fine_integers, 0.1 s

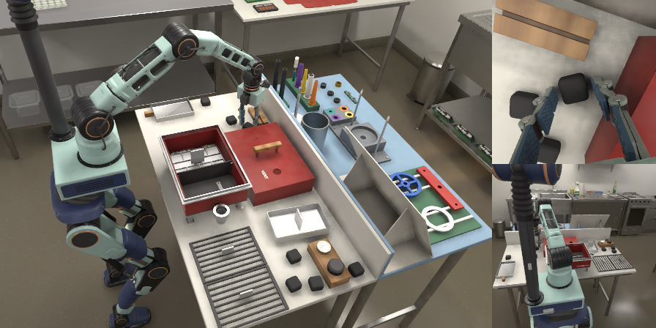R 628 142 835, 0 0 -100, 53 -85 0, 54. Base. Camera 54 -1099 1940, 30 65 -70, 93 -37 6
62824,14214,83543,-30145,-8719,-48,5399,0,0,0

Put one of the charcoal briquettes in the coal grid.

62824,14213,83443,-30154,-8703,-48,1400,-12,-4,1
